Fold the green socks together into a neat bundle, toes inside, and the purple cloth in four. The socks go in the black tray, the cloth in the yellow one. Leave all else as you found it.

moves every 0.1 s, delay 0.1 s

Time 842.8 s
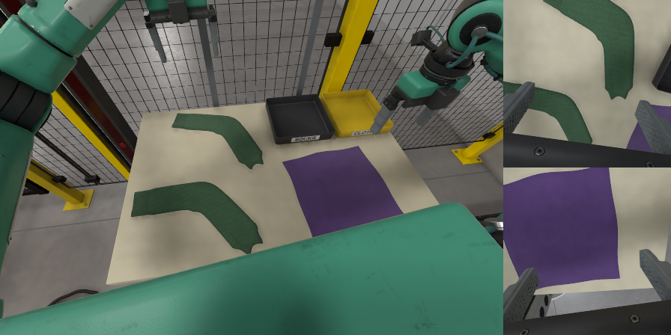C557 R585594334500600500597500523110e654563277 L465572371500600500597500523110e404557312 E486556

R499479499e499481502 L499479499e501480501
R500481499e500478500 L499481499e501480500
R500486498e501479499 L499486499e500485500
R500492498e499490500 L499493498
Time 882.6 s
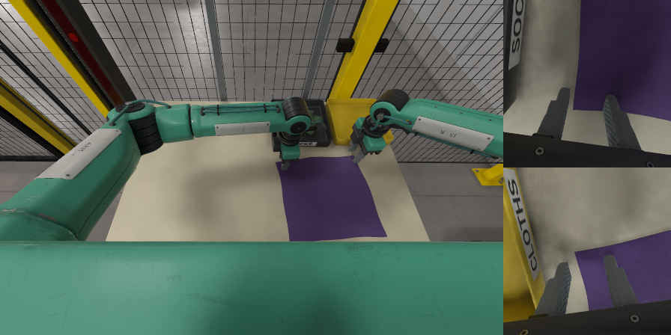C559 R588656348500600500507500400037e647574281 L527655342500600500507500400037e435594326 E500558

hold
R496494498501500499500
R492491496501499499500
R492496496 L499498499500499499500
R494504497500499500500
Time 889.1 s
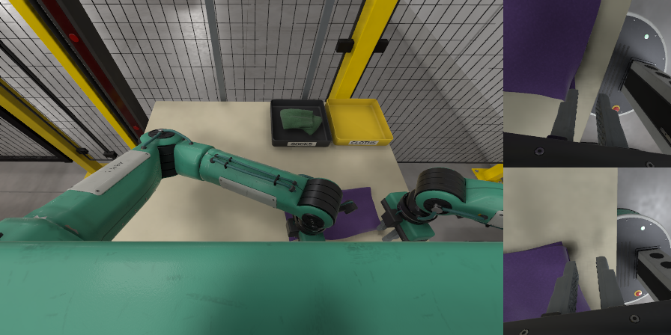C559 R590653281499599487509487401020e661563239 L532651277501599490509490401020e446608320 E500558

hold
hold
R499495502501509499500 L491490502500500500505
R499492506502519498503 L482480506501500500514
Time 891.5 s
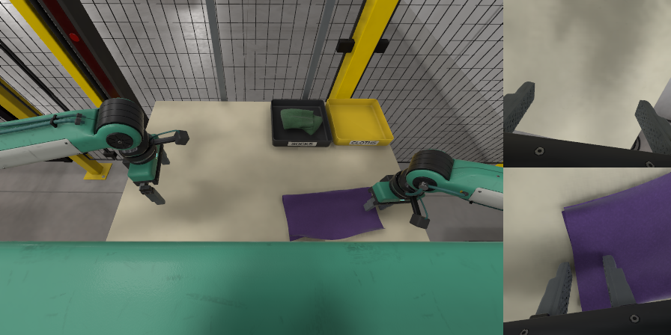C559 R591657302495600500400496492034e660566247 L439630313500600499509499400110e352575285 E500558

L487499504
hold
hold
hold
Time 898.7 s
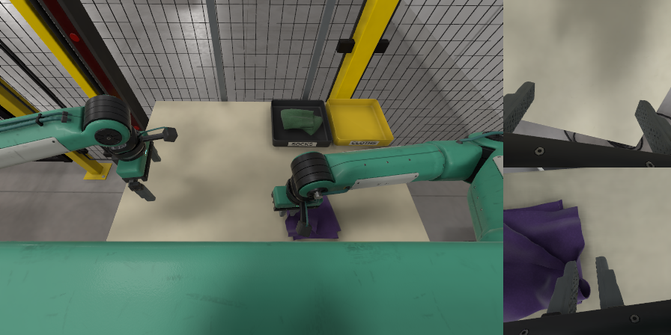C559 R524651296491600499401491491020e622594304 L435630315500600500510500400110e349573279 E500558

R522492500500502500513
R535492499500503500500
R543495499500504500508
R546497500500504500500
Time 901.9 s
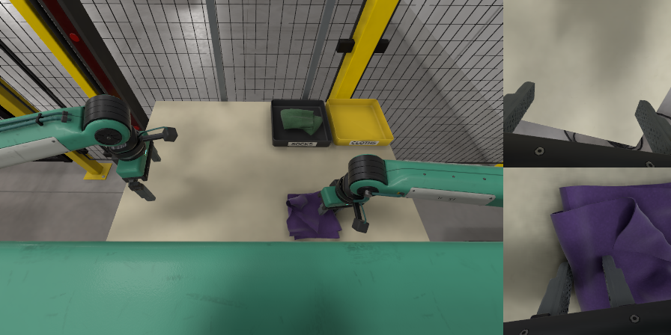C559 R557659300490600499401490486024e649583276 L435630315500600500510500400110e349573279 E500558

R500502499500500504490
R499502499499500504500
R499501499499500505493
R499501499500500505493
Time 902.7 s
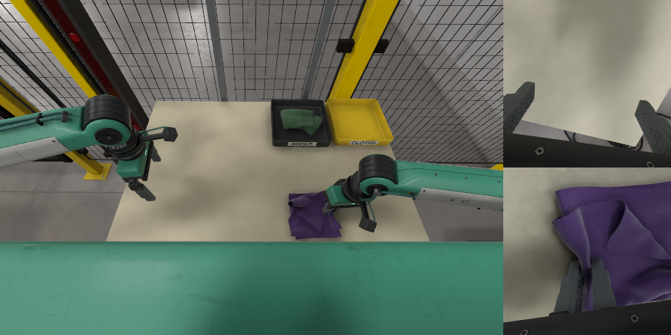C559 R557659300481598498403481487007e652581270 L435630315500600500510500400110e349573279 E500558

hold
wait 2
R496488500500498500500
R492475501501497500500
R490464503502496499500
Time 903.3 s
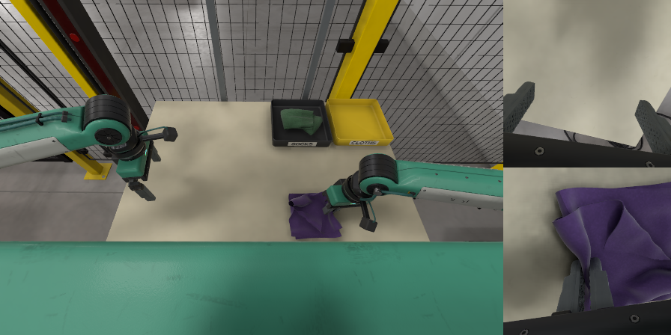C559 R556657300480598497403480486006e652580270 L435630315500600500510500400110e349573279 E500558

R492459504502494499500
R497459507502491499500
R502464509503488498500
R507467512504485498500e501482504
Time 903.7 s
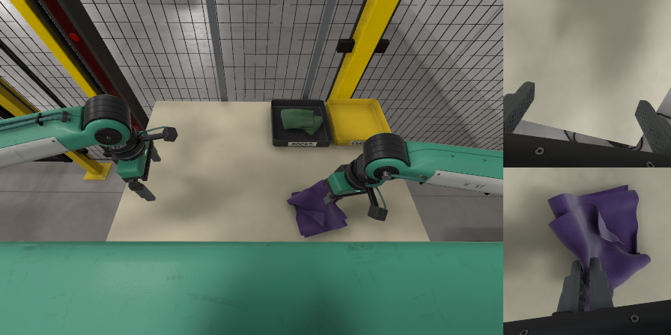C559 R553641302482598499405482476006e651576274 L435630315500600500510500400110e349573279 E500558

R511470514504483498500
R514472516504483498500
R515474516504483497500
R517477517505483497500
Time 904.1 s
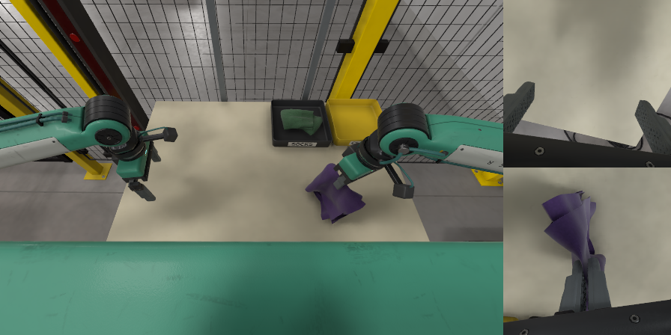C559 R558629309485599501412487454004e652569274 L435630315500600500510500400110e349573279 E500558

R519481518504483497500
R522486519504483497500
R523490519503483497500
R526494520503482497500
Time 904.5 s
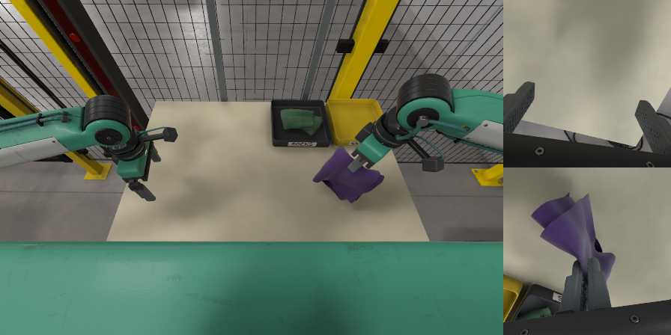C559 R566620317489599503427494432004e654565271 L435630315500600500510500400110e349573279 E500558

R527497521503482496500
R528499522503483496500
R528500521503483496500
R529500521503482496500
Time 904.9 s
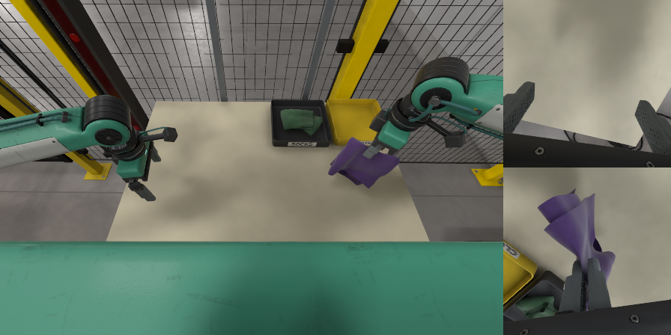C559 R577619326493600505446500416004e655564267 L435630315500600500510500400110e349573279 E500558

R529499521503482496500
R528499521504483496500
R528499522504483496500e501495498
R527499521503483497500
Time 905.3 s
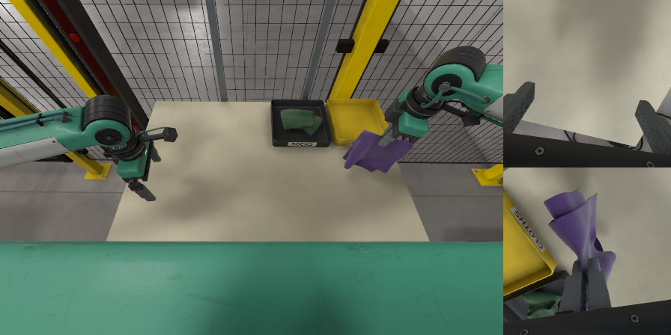C559 R590619335497600508471507405004e656563264 L435630315500600500510500400110e349573279 E500558

R526498520503484497500
R521499515503487497500
R515499511502490498500
R508499505
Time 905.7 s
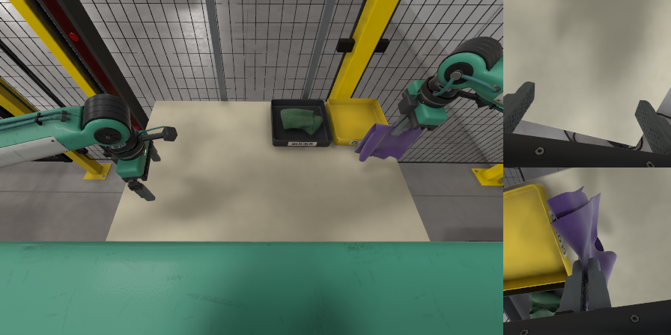C559 R601619344500599511493511401004e657561263 L435630315500600500510500400110e349573279 E500558

R502499501501499499500
hold
R499498499
hold
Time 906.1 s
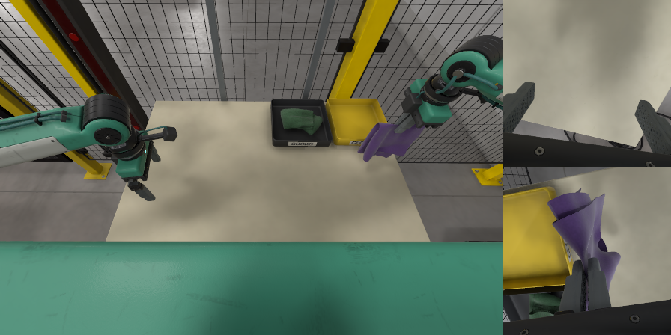C559 R603619345500599512498512401004e657562263 L435630315500600500510500400110e349573279 E500558

hold
hold
R499498499
hold
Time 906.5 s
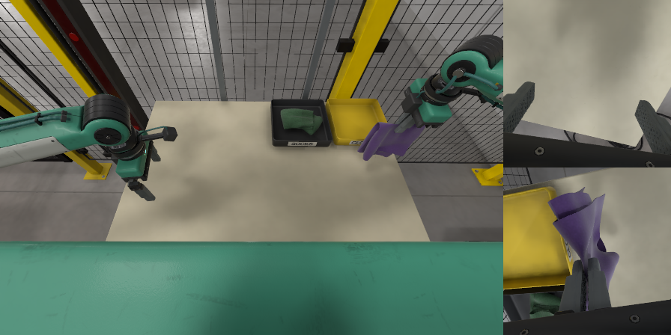C559 R603619346500599512498512401004e657561263 L435630315500600500510500400110e349573279 E500558

R499499499
hold
hold
hold
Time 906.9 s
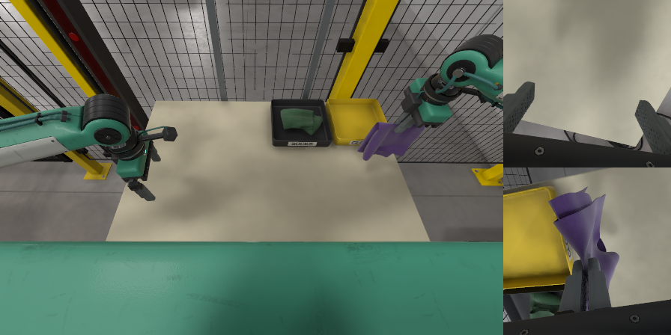C559 R603618346500599512498512401004e657561263 L435630315500600500510500400110e349573279 E500558

hold
hold
hold
R500507509
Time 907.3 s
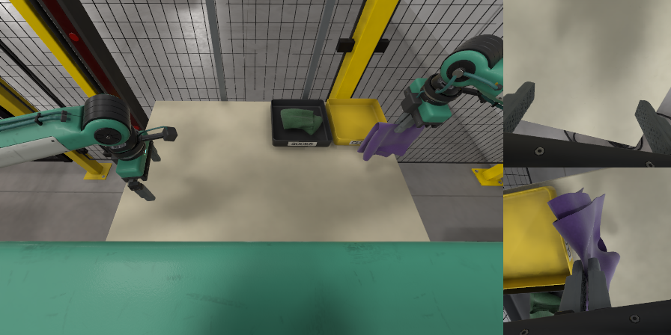C559 R603619346500599512498512401004e657561263 L435630315500600500510500400110e349573279 E500558

R501516521
R501523532
R501525537
R500522541
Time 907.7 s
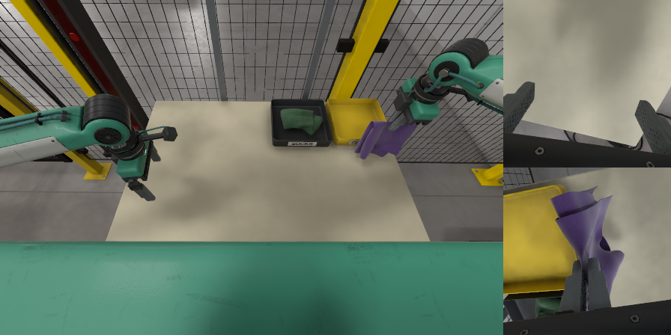C559 R603625354500599512498512401004e654564269 L435630315500600500510500400110e349573279 E500558

R500519543
R500519542
R500520541
R500522538e477509532
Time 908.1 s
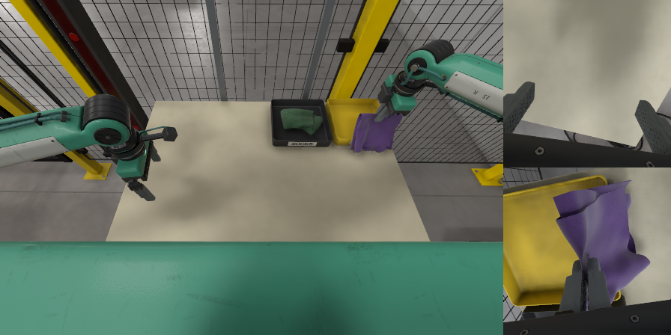C559 R604635372500599511498511401004e647569283 L435630315500600500510500400110e349573279 E500558

R500525536e476508531
R500524532501500500500e477511526
R500522530
R500519528
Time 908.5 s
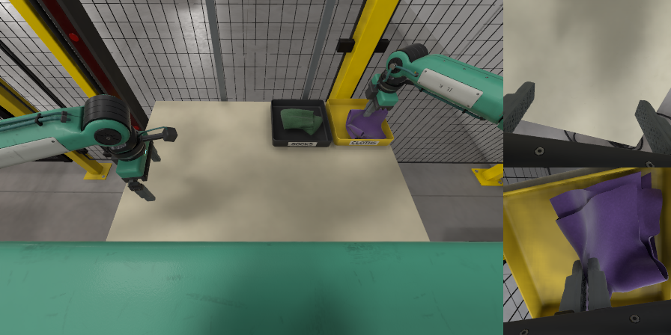C559 R604646387500599511498511401004e638573295 L435630314500600500510500400110e349573279 E500558

R500519526
R500516523
R500512519
R500506511
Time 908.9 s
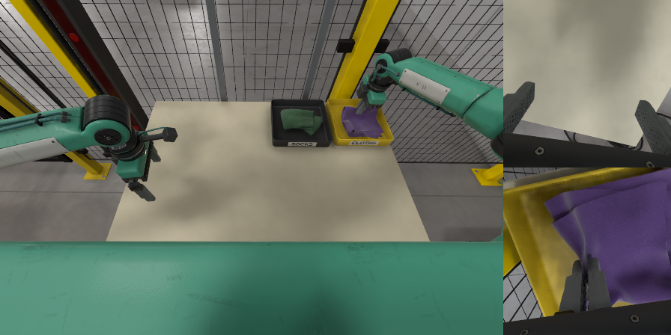C559 R604654398500599511498511401004e628578304 L435630314500600500510500400110e349573279 E500558

R500502505501500500522
R501500502
R500500503
R500499502500500500500
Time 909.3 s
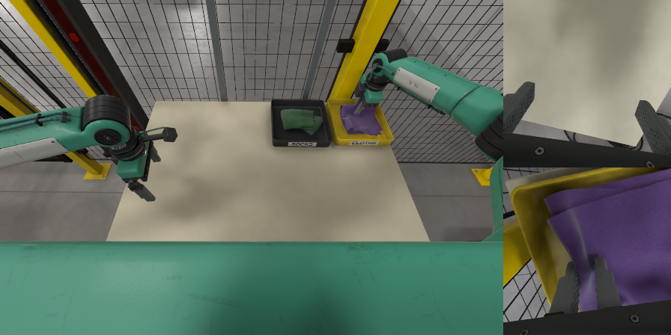C559 R604656402500599512498512401026e625579307 L435630314500600500510500400110e349573279 E500558

hold
hold
hold
R500499499
hold
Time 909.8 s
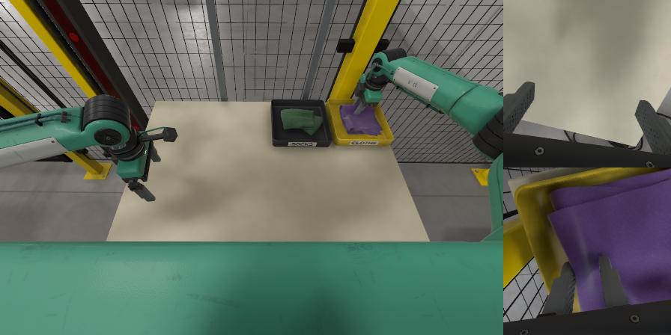C559 R604656403500599512498512401026e624579307 L435630314500600500510500400110e349573279 E500558

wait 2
R499486499
R496472498499500500510
R488465486497500500500
R480468471495500500511
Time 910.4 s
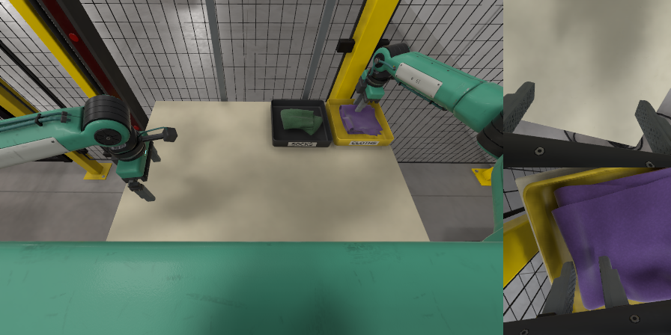C559 R604651403500599511498511401034e625577307 L435630314500600500510500400110e349573278 E500558

R477476460494500500500
R476485456494500500505
R481492462495500500500
R486495473496500501500
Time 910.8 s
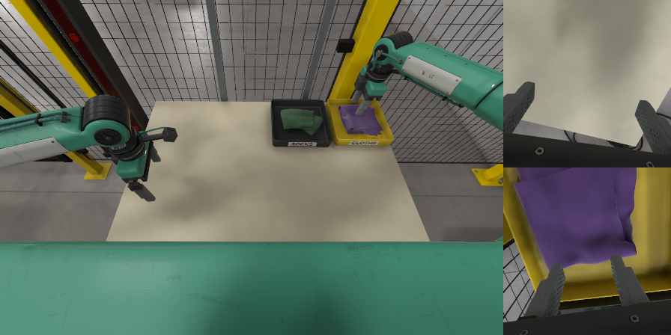C559 R595641389500600504498504400050e632572302 L435630314500600500510500400110e349573279 E500558

R492498485497500501500
hold
hold
hold
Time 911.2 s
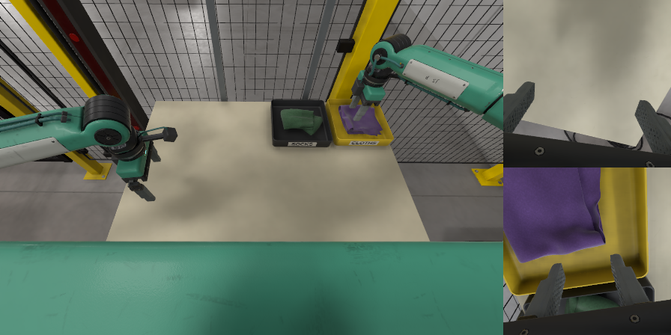C559 R591639382500600500498500400050e634572299 L435630314500600500510500400110e349573279 E500558

R505495488500500500507
R510491475500500500519
R515486464
R517484458500500500512
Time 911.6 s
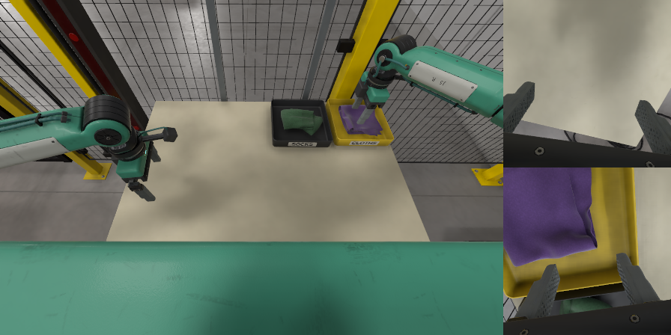C559 R593638377500600500498500400069e638571295 L435630314500600500510500400110e349573278 E500558

R519483455
R519483454499500500512e524488463
R518483453
R518484454499500500511
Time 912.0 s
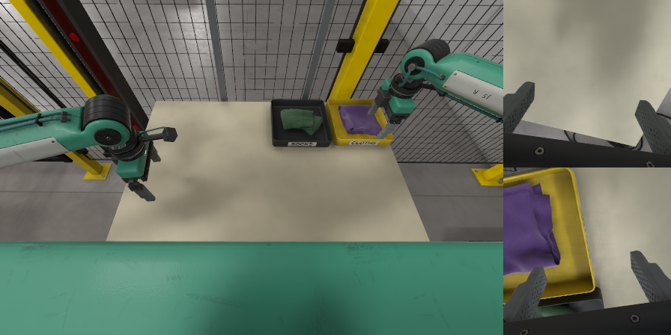C559 R600631359500600501498501400093e649567279 L435630314500600500510500400110e349573279 E500558

R518484454
R517484457499500500506
R514487465
R510491475
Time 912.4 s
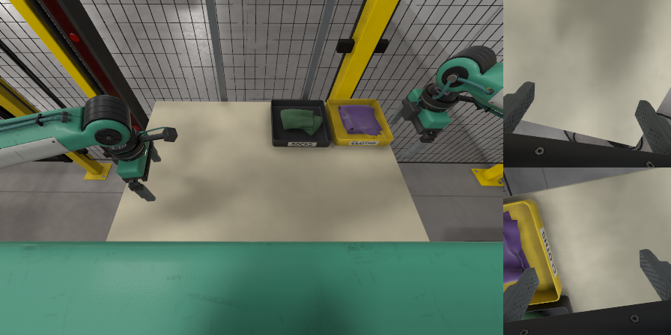C559 R607624340500600500498500400110e657563261 L435630315500600500510500400110e349573279 E500558

R505495487
hold
hold
hold
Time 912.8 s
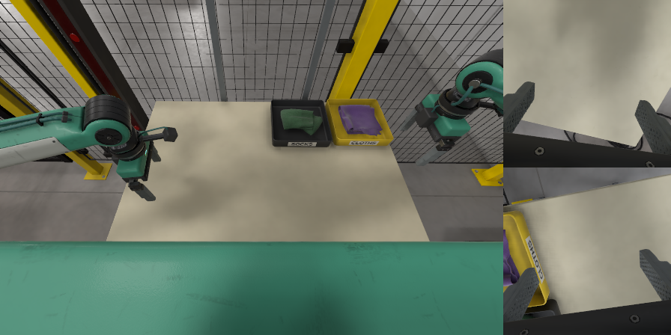C559 R610622334500600500498500400110e659561254 L435630315500600500510500400110e349573279 E500558

hold
hold
hold
hold
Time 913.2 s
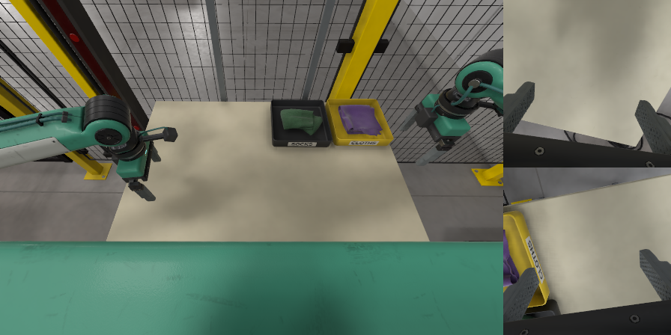C559 R610622334500600499498499400110e659561255 L435630315500600500510500400110e349573279 E500558

hold
hold
hold
hold
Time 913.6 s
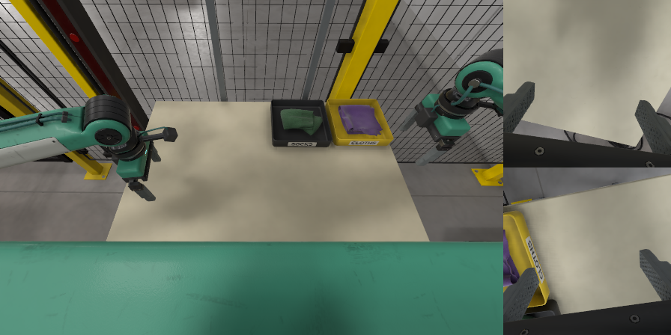C559 R610622334500600499498499400110e659561255 L435630315500600500510500400110e349573279 E500558

done
